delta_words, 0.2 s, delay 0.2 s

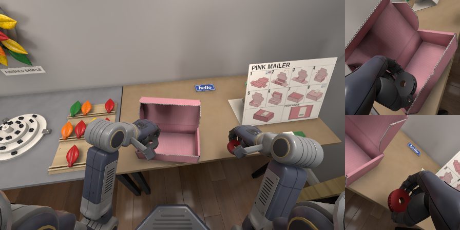R 236 508 247, 0 100 0, -14 0 99, 47, tips 15 13 125, 21 76 125, 4 75 126, -12 69 121, -28 90 109. L -85 509 263, -1 100 0, -52 -1 -85, 47, tips 16 -17 124, 20 -81 125, 4 -78 125, -13 -74 121, -28 -90 109. Base. Head 0 52. Camera 1432, 0 79 61, 100 0 0

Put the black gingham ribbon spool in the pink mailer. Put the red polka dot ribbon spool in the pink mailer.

R close 15t501512499i500493499m500494499r500500500l500500500 L right 31 down 44 away 43 cw 3 tipright 1 close 14t501489498i501507500m500505499r500500500l500500500
